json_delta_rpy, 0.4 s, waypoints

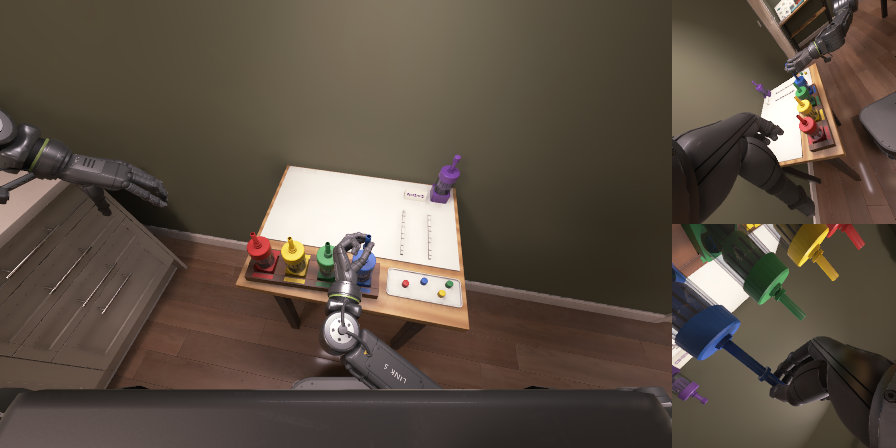R 418 -65 1064, 68 -73 2, 73 68 3, 7, tips 13 29 105, 19 48 106, 4 49 106, -8 33 56, -18 33 50. L 437 391 1168, 0 1 -100, -26 97 0, 81, tips 13 10 103, 18 -89 104, 3 -90 105, -11 -90 102, -24 -88 86. Base. Head 0 55. Camera 124 2 1557, 57 0 -82, 0 -100 0

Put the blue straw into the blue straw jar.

{"right": {"position": {"x": 0.0, "y": -0.5, "z": -51.1}, "rotation": {"roll": 0.1, "pitch": 0.2, "yaw": 0.1}, "grip": 0.00, "thumb": {"thumb_x": 0.8, "thumb_y": 14.3, "thumb_z": -4.7}, "index": {"index_x": -1.2, "index_y": -8.7, "index_z": -3.2}, "middle": {"middle_x": -0.5, "middle_y": -5.1, "middle_z": -1.6}, "ring": {"ring_x": 0.0, "ring_y": 0.0, "ring_z": 0.1}, "little": {"little_x": 0.4, "little_y": 0.1, "little_z": -0.3}}, "left": {"position": {"x": 0.1, "y": -0.3, "z": 0.0}, "rotation": {"roll": -0.1, "pitch": 0.3, "yaw": 0.5}}, "base": {"forward": 0.4, "left": 0.4, "turn_left": 0.0}, "head": {"pan": 0.3, "tilt": -0.1}}
